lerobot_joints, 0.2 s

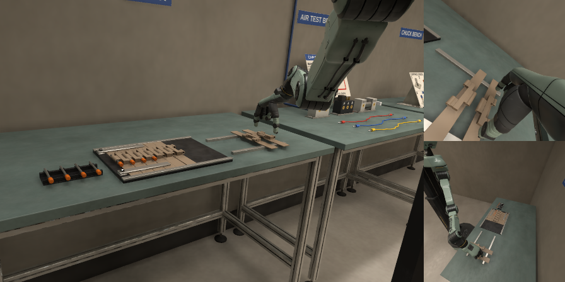R joints 59 50 49 26 -72 -45, 557 -592 64, 0 1 -100, 96 -28 0, 68, tips 20 -3 149, 19 116 150, 8 53 89, -14 49 79. Torso joints 649. Camera -80 638 403, 57 -76 -30, -79 -62 7
{"j1.pos": 58.6, "j2.pos": 49.8, "j3.pos": 48.8, "j4.pos": 25.7, "j5.pos": -71.6, "j6.pos": -44.7, "grip.pos": 59, "thumb_x.pos": 19.6, "thumb_y.pos": -3.1, "thumb_z.pos": 148.8, "index_x.pos": 19.2, "index_y.pos": 115.6, "index_z.pos": 150.1, "middle_x.pos": 7.7, "middle_y.pos": 52.7, "middle_z.pos": 89.1, "ring_x.pos": -13.5, "ring_y.pos": 48.6, "ring_z.pos": 79.4, "t1.pos": 648.5}

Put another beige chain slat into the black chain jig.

{"j1.pos": 58.5, "j2.pos": 49.7, "j3.pos": 46.3, "j4.pos": 26.0, "j5.pos": -69.2, "j6.pos": -45.8, "grip.pos": 59, "thumb_x.pos": 19.6, "thumb_y.pos": -3.1, "thumb_z.pos": 148.7, "index_x.pos": 19.3, "index_y.pos": 115.6, "index_z.pos": 150.1, "middle_x.pos": 7.8, "middle_y.pos": 52.8, "middle_z.pos": 88.4, "ring_x.pos": -13.5, "ring_y.pos": 48.9, "ring_z.pos": 78.6, "t1.pos": 648.5}
